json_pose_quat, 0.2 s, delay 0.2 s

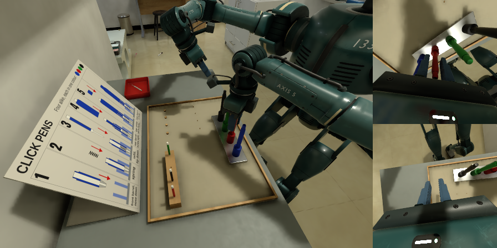R 376 -260 181, -51 15 -85, 29 96 0, 20. L 420 -43 108, 0 0 -100, -94 -35 0, 27. Base. Camera 737 210 503, -34 -61 -72, -85 52 -3
{"right": {"position": [0.376, -0.260, 0.181], "rotation": [0.274, -0.140, -0.951, -0.038], "gripper": 0.020}, "left": {"position": [0.420, -0.043, 0.108], "rotation": [0.001, -0.822, 0.569, -0.002], "gripper": 0.027}, "base": [0.000, 0.000, 0.000]}

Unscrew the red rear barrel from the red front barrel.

{"left": {"position": [0.420, -0.043, 0.109], "rotation": [0.001, -0.908, 0.419, -0.004], "gripper": 0.007}}
